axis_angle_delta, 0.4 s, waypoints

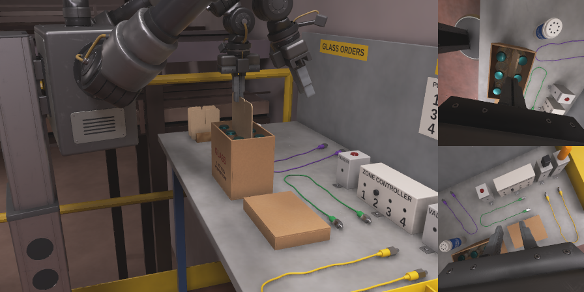R 495 -333 321, 40 -13 -90, -31 -95 0, 35. L 453 -88 259, 1 0 -100, 98 -20 1, 2. Base. Camera -98 -1064 504, 42 84 -33, 89 -45 0

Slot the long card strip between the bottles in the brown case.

right position: 0.0 0.0 0.0
left position: -0.1 0.0 -8.5; rotation: 0.00 0.00 1.00 2.5; gripper: 0.0
